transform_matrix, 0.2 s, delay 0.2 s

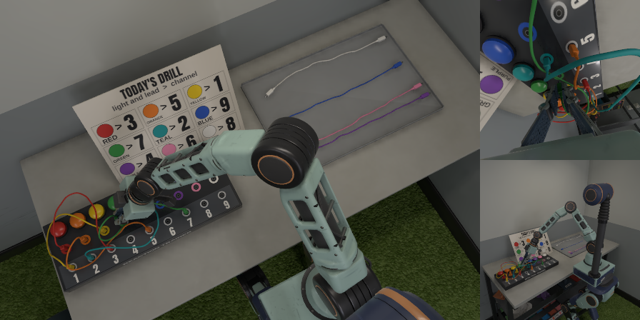R 451 406 93, 11 50 -86, -98 21 -1, 11. Base. Camera 88 214 1178, 31 -15 -94, -45 -89 -1
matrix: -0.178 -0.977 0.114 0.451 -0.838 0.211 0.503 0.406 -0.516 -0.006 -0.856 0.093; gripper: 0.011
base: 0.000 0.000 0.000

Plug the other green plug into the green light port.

matrix: -0.178 -0.977 0.113 0.448 -0.838 0.211 0.503 0.400 -0.515 -0.005 -0.857 0.073; gripper: 0.000
